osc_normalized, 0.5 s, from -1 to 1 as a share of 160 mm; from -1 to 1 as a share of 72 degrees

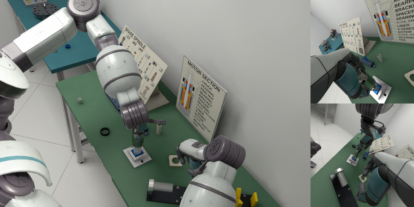R 639 -286 218, 0 1 -100, 4 100 1, 12, tips 24 35 133, 26 81 135, 9 55 93. L 591 -21 173, -1 -1 -100, -49 -87 1, 54, tips 22 -20 154, 34 -95 155, 9 -95 155. Base. Camera 162 -708 1143, 42 57 -70, 84 -54 7

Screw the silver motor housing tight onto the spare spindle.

[0.000, 0.000, 0.000, 0.000, 0.000, 0.000, 0.79, 0.000, 0.000, 0.000, 0.000, 0.000, 0.000, 0.000, 0.000, 0.000, 0.000, 0.000, 0.000, 0.001, -0.001, -0.036, 0.51, -0.002, -0.022, -0.006, 0.001, 0.032, -0.005, 0.000, 0.031, -0.005, 0.000, 0.000, 0.000]
